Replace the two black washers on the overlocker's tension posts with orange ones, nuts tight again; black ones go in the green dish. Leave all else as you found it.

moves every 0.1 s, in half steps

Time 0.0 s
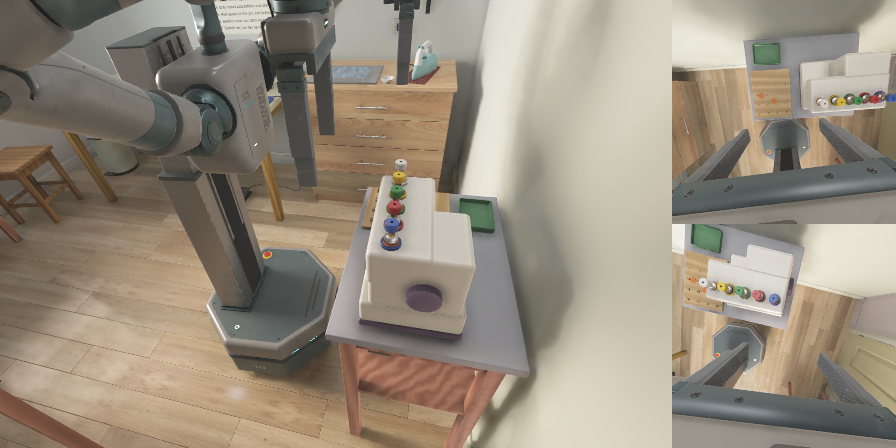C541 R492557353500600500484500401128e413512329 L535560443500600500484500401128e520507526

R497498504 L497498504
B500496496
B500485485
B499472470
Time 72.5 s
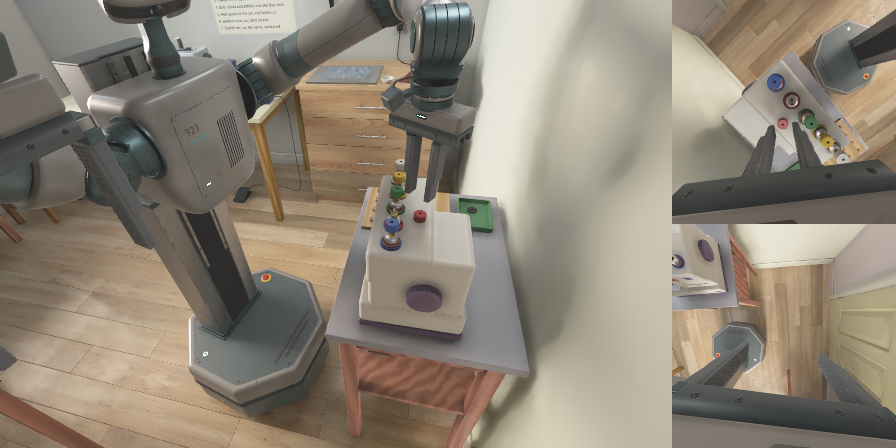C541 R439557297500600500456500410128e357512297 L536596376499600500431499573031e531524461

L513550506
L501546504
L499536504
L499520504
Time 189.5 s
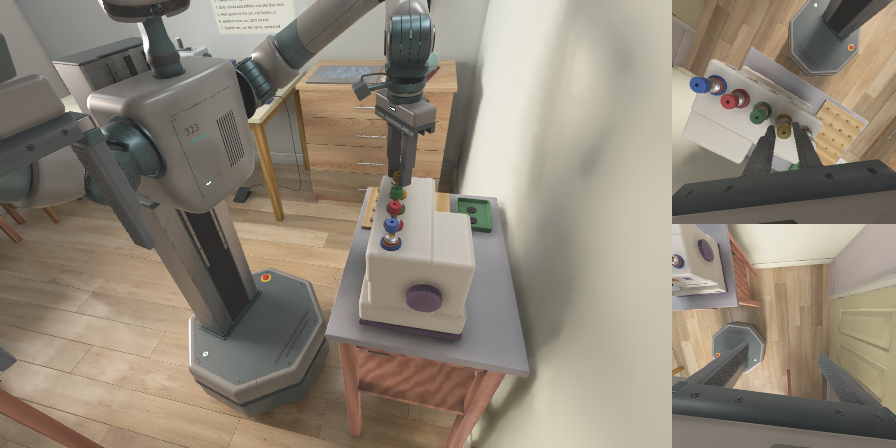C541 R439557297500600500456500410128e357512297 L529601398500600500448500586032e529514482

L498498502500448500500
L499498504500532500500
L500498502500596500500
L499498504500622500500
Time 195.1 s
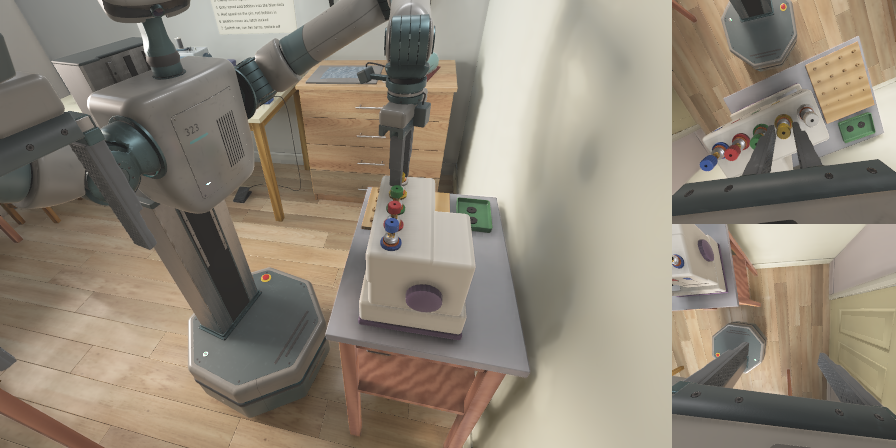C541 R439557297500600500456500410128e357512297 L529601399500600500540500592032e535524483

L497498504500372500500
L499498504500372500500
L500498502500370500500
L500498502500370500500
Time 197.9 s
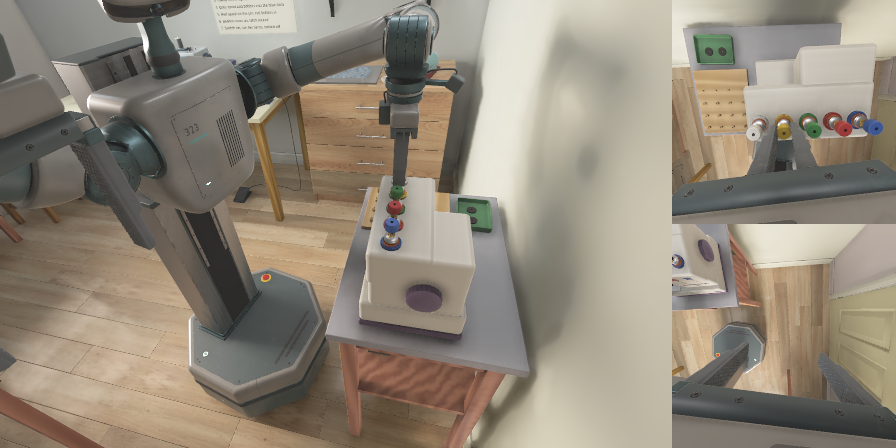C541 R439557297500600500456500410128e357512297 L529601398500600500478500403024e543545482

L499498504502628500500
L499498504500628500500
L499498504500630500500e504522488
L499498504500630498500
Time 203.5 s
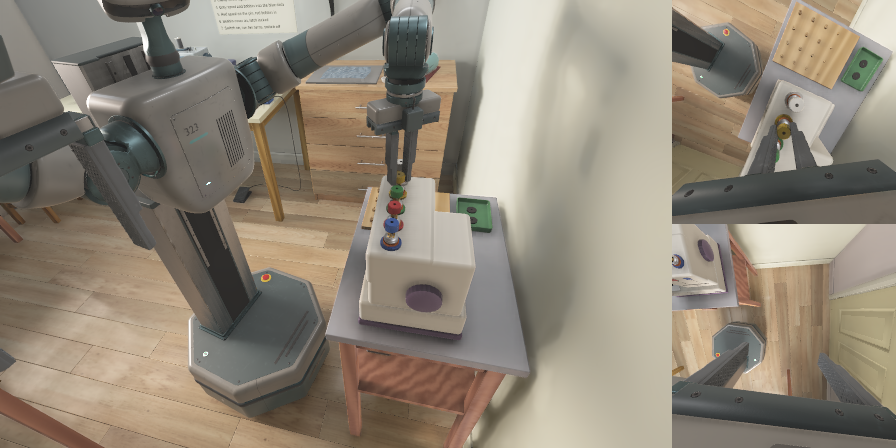C541 R439557296500600500456500410128e357512297 L529601398500600500597500522023e538531483

L499498504500636500500
L499498504500636500500
L499498504500636500500
L499498504500636500500e511534494
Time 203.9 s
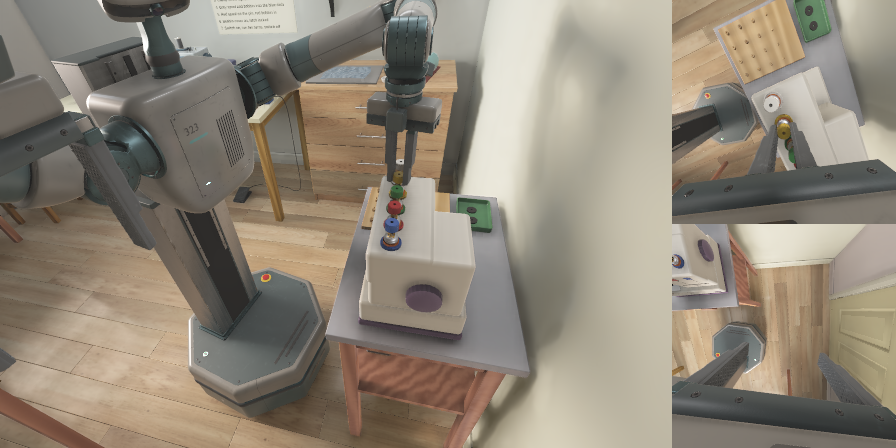C541 R439557296500600500456500410128e357512297 L529601398500600500582500443023e541537483

L499498504500636500500
L499498504500638500500
L499498504500638500500e507528491
L499498504500638500500
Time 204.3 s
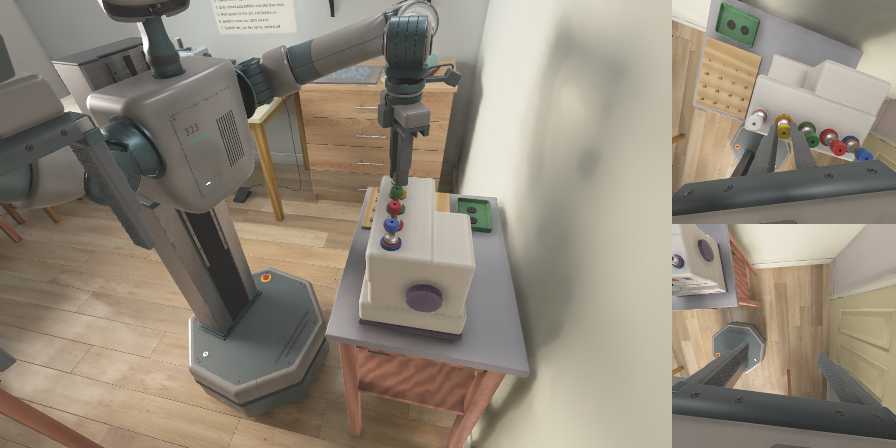C541 R439557297500600500456500410128e357512297 L529601398500600500514500401023e543543482

L499498504500636500500
L499498504500636500500
L499498504500636500500e505524491
L500498502500632500500
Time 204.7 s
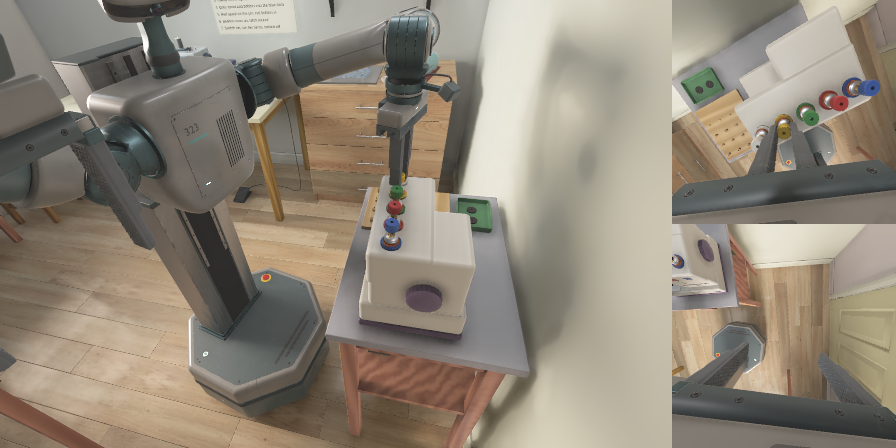C541 R439557297500600500456500410128e357512297 L529601399500600500437500422023e544548481

L499498504500468500500
hold
hold
hold
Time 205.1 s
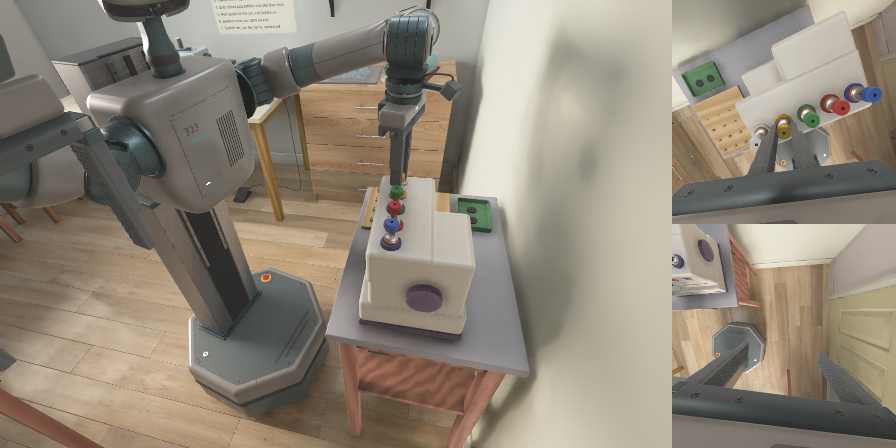C541 R439557297500600500456500410128e357512297 L529601399500600500452500412023e544547481

hold
L499498504500494500513
hold
L499498504500498500500
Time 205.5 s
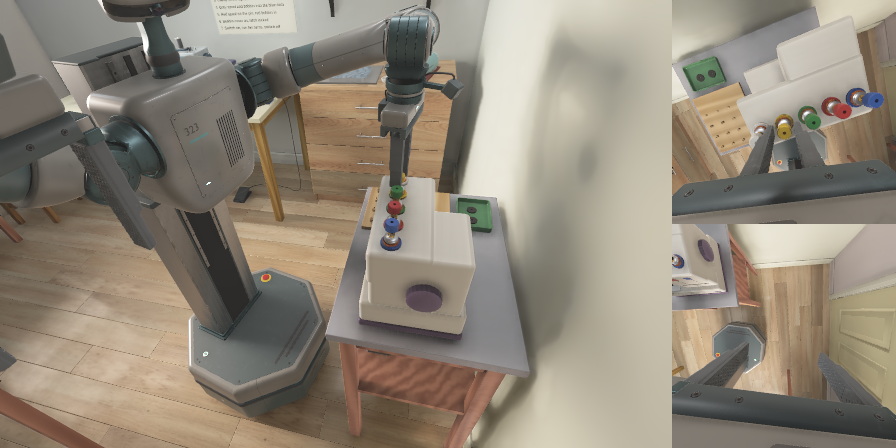C541 R439557297500600500456500410128e357512297 L529601399500600500458500409036e544547482

hold
L498494502
L498484502
L498470502
L498450502
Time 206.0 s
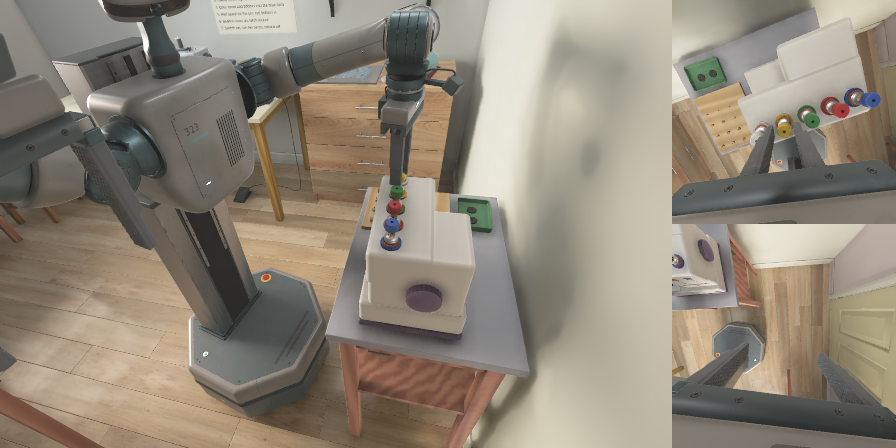C541 R439557297500600500456500410128e357512297 L529599399500600500458500409036e543546481

L497434504
L495420503e482444497
L487414506e475426502
L470410510e471422502
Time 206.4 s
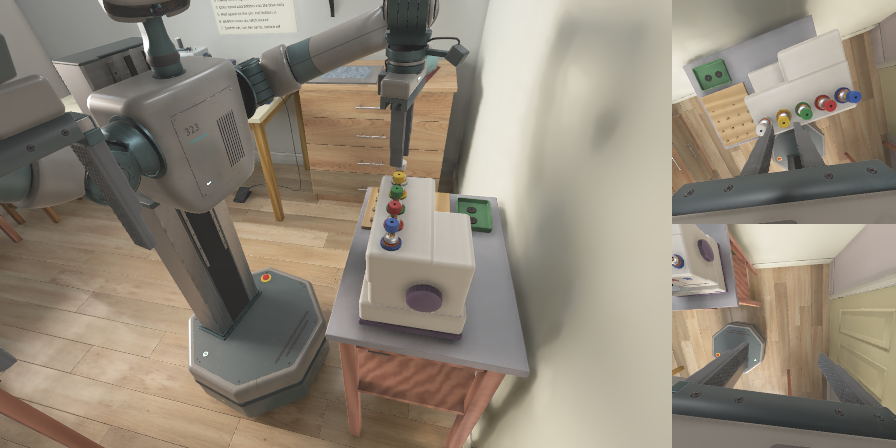C541 R439558297500600500456500410128e357512297 L528587399500600500458500409036e541537481

L453410513
L441418515
L439428517e469436503
L447444516e468436509
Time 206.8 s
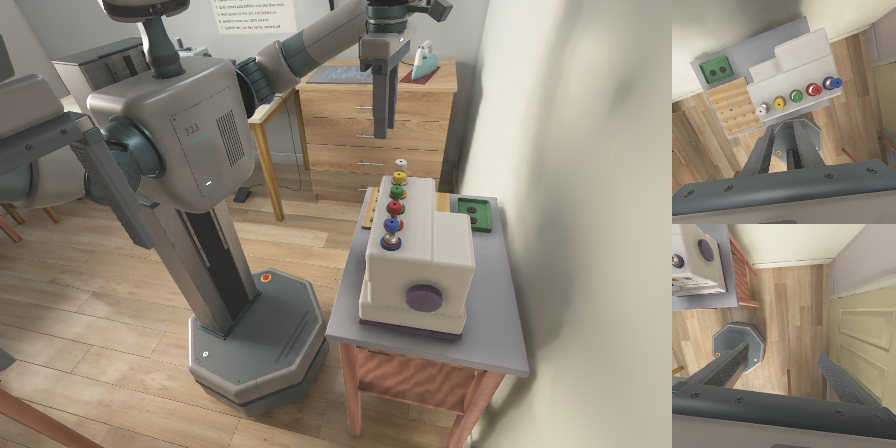C541 R439557297500600500456500410128e357512297 L519572401500600500458500409036e536525482

L462460512500500500540e474450508
L478478509500500500540e488476502
L491490505500500500540
L497498504500500500540
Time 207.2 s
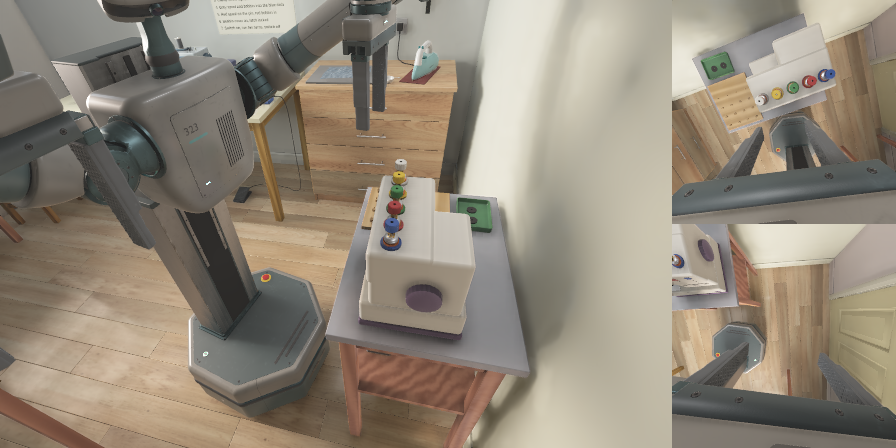C541 R439557297500600500456500410128e357512297 L514567402500600500458500409085e532519483

L500498502500500500540
L499498504500500500514
hold
hold
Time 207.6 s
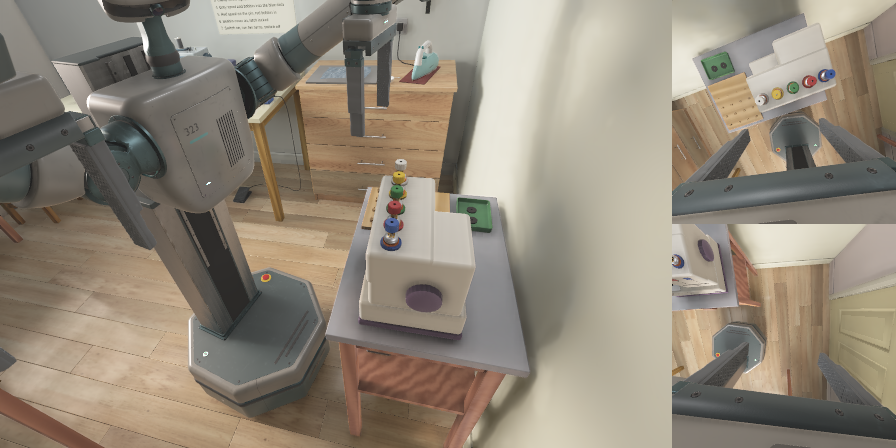C541 R439557297500600500456500410128e357512297 L514567402500600500458500409128e532519483

hold
hold
hold
hold
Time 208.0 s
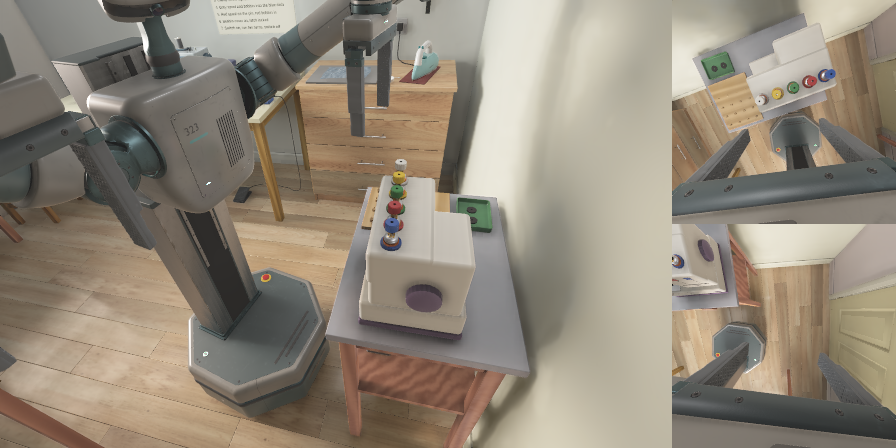C541 R439557297500600500456500410128e357512297 L514567402500600500458500409128e532519483

hold
hold
hold
hold
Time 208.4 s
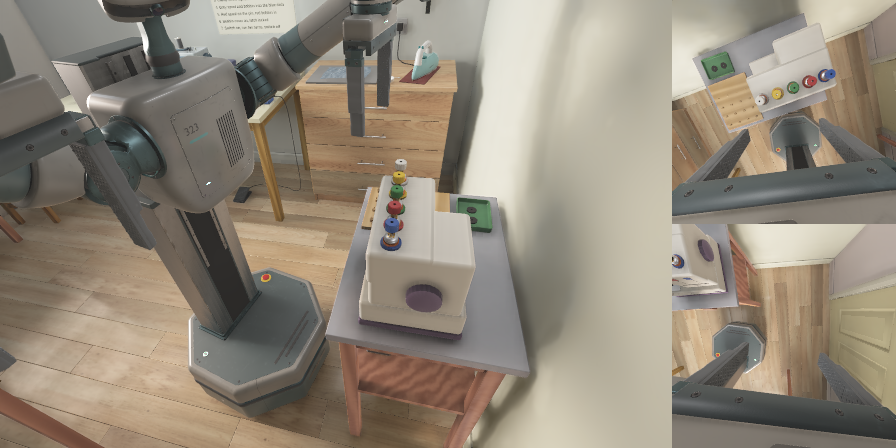C541 R439557297500600500456500410128e357512297 L514567402500600500458500409128e532519483

done
